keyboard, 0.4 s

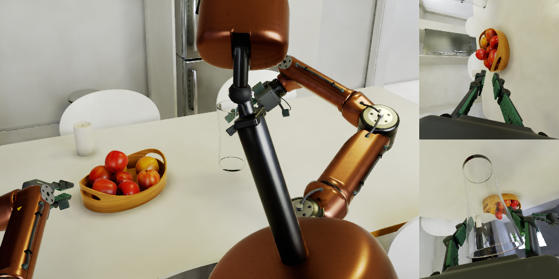R 70 680 1570, -77 63 -3, 4 0 -100, 96. L -391 727 1215, 20 36 91, -24 92 -30, 21. Camera 1618, 0 43 91, 100 0 0

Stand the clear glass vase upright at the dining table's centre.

R> d58 f10 w64 e7 x28
